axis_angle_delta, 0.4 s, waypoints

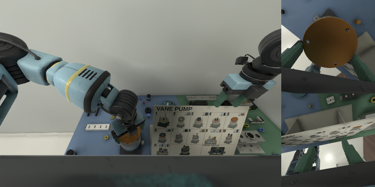R 333 -326 322, 0 0 -100, 1 -100 0, 60. L 281 46 173, 0 -1 -100, 53 -85 1, 109. Base. Head 0 46. Camera 95 0 622, 70 0 -72, 0 -100 0

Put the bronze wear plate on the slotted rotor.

right position: 0.0 0.0 0.0
left position: 0.0 0.1 -0.4; rotation: 0.26 -0.21 -0.94 1.9; gripper: 10.0
base: 0.0 0.0 0.0
